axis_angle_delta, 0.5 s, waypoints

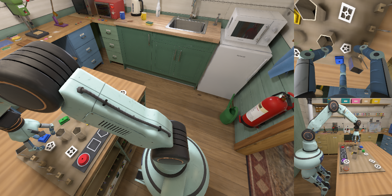R 535 171 117, 0 1 -100, 34 94 1, 62, tips 0 -39 146, 34 20 147, -34 20 146. Base. Camera 1 141 669, 24 -57 -78, -92 -39 0

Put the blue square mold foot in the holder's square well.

position: 9.1 0.3 -4.5; rotation: -0.03 -0.04 1.00 15.6; gripper: 6.3; thumb: 0.0 0.0 0.0; index: 0.1 0.0 0.0; middle: 0.0 0.0 0.0
base: 0.0 0.0 0.0
